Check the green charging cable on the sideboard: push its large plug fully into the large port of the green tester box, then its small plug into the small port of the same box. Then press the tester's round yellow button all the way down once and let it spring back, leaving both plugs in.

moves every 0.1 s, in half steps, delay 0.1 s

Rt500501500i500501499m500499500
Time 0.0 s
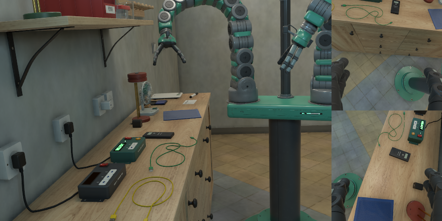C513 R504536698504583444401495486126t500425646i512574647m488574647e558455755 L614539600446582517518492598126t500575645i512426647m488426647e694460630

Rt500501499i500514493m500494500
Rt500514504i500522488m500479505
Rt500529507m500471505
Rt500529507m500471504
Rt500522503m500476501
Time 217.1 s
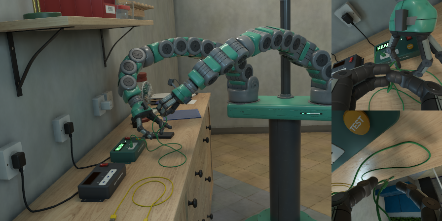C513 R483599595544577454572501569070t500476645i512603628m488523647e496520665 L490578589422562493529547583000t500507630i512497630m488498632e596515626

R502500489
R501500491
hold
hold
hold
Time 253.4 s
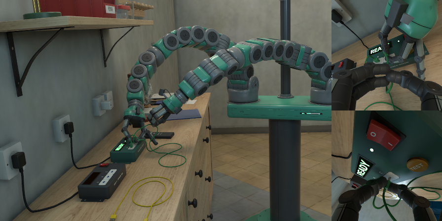C513 R461603593494574433588536532046t500492644i512604628m488507644e503514674 L481588592422562493530547583000t500507630i512497630m488498632e587527629

hold
hold
Rt500499500m500497499
R500504500t500501499m500495499
Rt500503497m500493498
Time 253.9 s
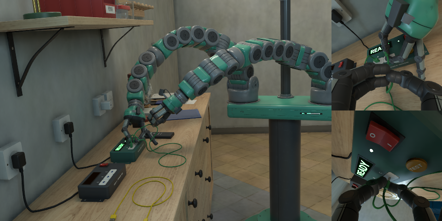C513 R462603593494574433588536532047t500491645i512603628m488506645e503514674 L481588592422562493530547583000t500507630i512497630m488498632e587527629

R499504498t500507496m500491498
Rt500509495m500491497
R500504500t500512494m500491496
hold
hold
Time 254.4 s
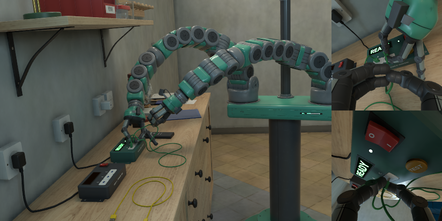C513 R462603593494574433588536532045t500492643i512603628m488505645e503514674 L481588592422562493530547583000t500507630i512497630m488498632e587527629

hold
hold
R500500500
R497500499500496500500
R497500497500490500500t500501501m500499499
R497500499500492500500t500503501m500497498
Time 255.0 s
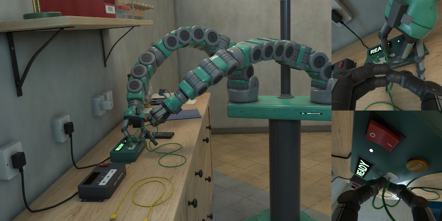C513 R461603592495574432587536533045t500493643i512603628m488506645e503514674 L481588592422562493530547583000t500507630i512497630m488498632e587527629

Rt500504500m500495497
Rt500507498m500492496
Rt500507496m500489495
Rt500505497m500487494
hold
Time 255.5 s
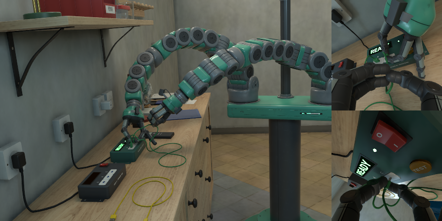C513 R461603592497574432586536536045t500493645i512603628m488507645e502515673 L481588592422562493530547583000t500507630i512497630m488498632e587527629

hold
hold
hold
hold
R499500498
hold
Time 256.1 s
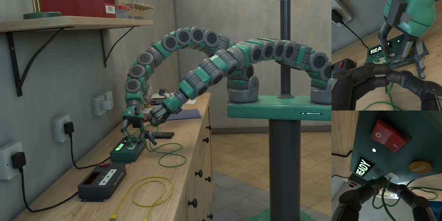C513 R461603592497574432586536536045t500493644i512603628m488506645e502515673 L481588592422562493530547583000t500507630i512497630m488498632e587527629

hold
hold
hold
hold
R501498497
hold
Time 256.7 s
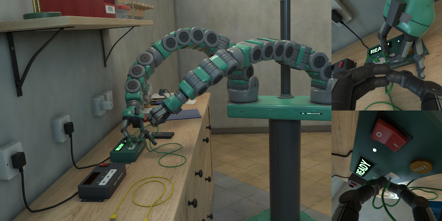C513 R461603592497574432586536536045t500493644i512603628m488506645e502515673 L481588592422562493530547583000t500507630i512497630m488498632e587527629

hold
R499500498
hold
hold
hold
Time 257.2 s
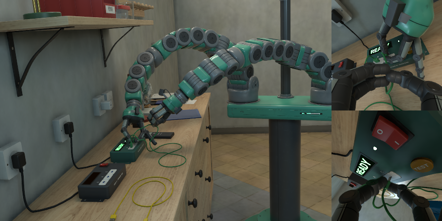C513 R461603592497574432586536536045t500493644i512603628m488506645e502515673 L481588592422562493530547583000t500507630i512497630m488498632e587527629

R500500500
R500498500
hold
hold
hold
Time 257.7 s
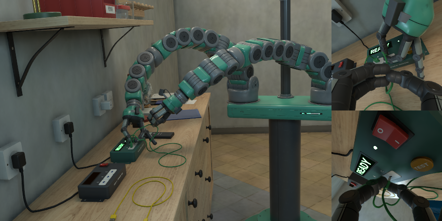C513 R461603592497574432586536536045t500492644i512603628m488506645e502515673 L481588592422562493530547583000t500507630i512497630m488498632e587527629

R500502500
R500504500
R500504500
hold
R500502500
hold
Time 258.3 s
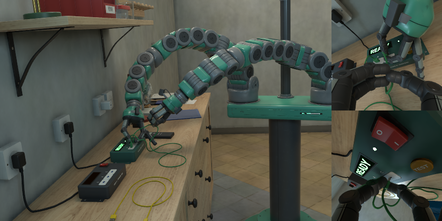C513 R461603592497574432586536536045t500492644i512603628m488506645e502515673 L481588592422562493530547583000t500507630i512497630m488498632e587527629

hold
hold
R500500500
R501498502
hold
hold
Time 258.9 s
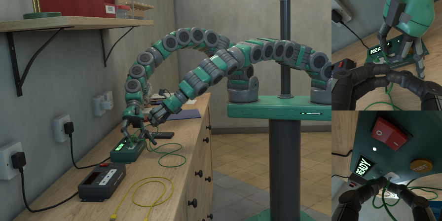C513 R461603592497574432586536536045t500492645i512603628m488506645e502515673 L481588592422562493530547583000t500507630i512497630m488498632e587527629

hold
hold
R500502500
R500504500
hold
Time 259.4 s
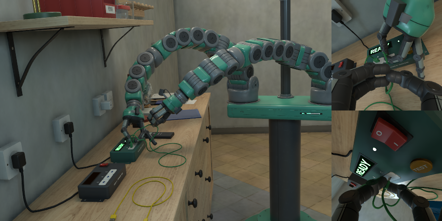C513 R461603592497574432586536536045t500492645i512603628m488506645e502515673 L481588592422562493530547583000t500507630i512497630m488498632e587527629

hold
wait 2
R500504500
R500506500
hold
hold
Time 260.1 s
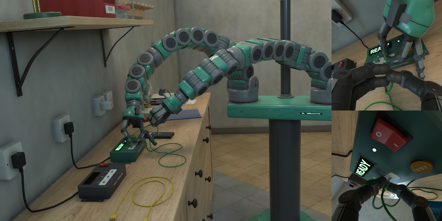C513 R461603592497573432586536536045t500492645i512603628m488505644e502515673 L481588592422562493530547583000t500507630i512497630m488498632e587527629

Rt500503498m500498500
Rt500506496
Rm500497500
Rt500508495m500495499
Rt500510495m500493498
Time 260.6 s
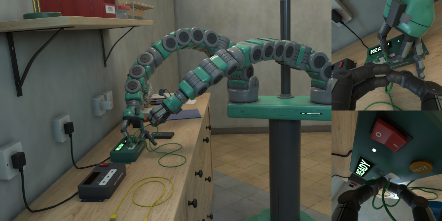C513 R461603592497573432586536536046t500492643i512603628m488507645e502515673 L481588592422562493530547583000t500507630i512497630m488498632e587527629

Rt500511494m500490496
hold
Rt500500501i500501499m500496498
R502502499
R501498502t500501501
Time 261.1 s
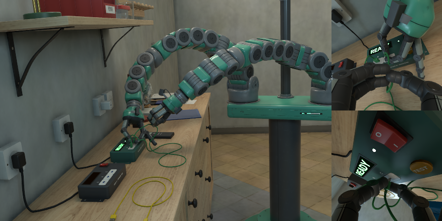C513 R461603592497573432586536536045t500494643i512604628m488507646e502515673 L481588592422562493530547583000t500507630i512497630m488498632e587527629

R500498500t500504499
R500496500t500507498
Rt500507497
hold
hold
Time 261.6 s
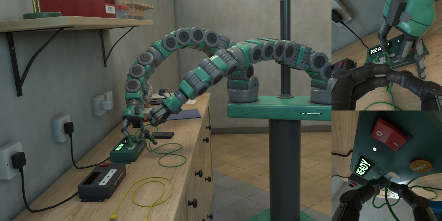C513 R461603592497574432586536536045t500494644i512604627m488509646e502515673 L481588592422562493530547583000t500507630i512497630m488498632e587527629

R500502500
hold
hold
hold
R503498501
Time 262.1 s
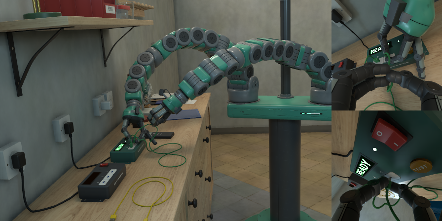C513 R461603592497574432586536536045t500495644i512604627m488509646e502515673 L481588592422562493530547583000t500507630i512497630m488498632e587527629

hold
hold
hold
hold
R500502500
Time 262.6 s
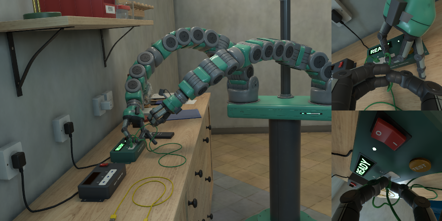C513 R461603592497574432586536536045t500495643i512604627m488509646e502515673 L481588592422562493530547583000t500507630i512497630m488498632e587527629

hold
R501504502
hold
hold
hold
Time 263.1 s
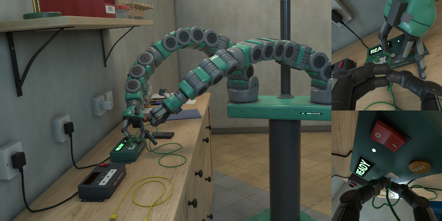C513 R461603592497574432586536536045t500495643i512604627m488509646e502515674 L481588592422562493530547583000t500507630i512497630m488498632e587527629

R499502498
hold
R498502501
R496502501
hold
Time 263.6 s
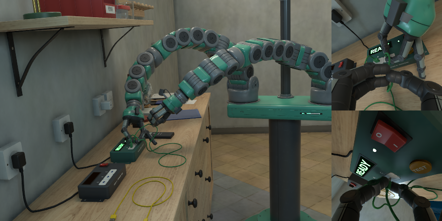C513 R461603592497574432586536536045t500495643i512604627m488509646e502515673 L481588592422562493530547583000t500507630i512497630m488498632e587527629

hold
hold
R500504500
R497504499
R497504499
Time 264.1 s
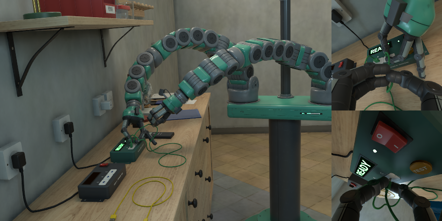C513 R461603592497573432586536536045t500495643i512604627m488509646e502515673 L481588592422562493530547583000t500507630i512497630m488498632e587527629

R498506501t500498500m500495498
Rt500497500
Rt500496500
hold
Rt500501499
